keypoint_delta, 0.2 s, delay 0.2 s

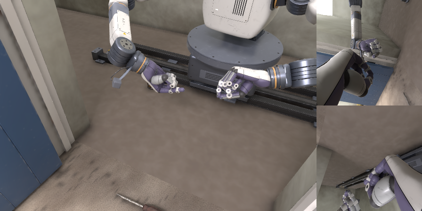R 77 441 572, 92 -1 -39, 15 94 32, 0, tips 21 44 80, 17 48 124, 6 44 74, -10 41 67, -22 39 60. L 192 428 516, -68 68 -28, 66 39 -64, 0, tips 15 -46 116, 18 -53 120, 6 -35 76, -10 -43 56, -22 -42 51. Base. Camera 746, 0 67 74, 100 -1 0

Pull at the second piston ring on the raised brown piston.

R482532575461551442468542455t500500500i500500500m500500500r500500500l500500501 L500501500t504484491i503521488m500500500r500500500l500500500 B500500500
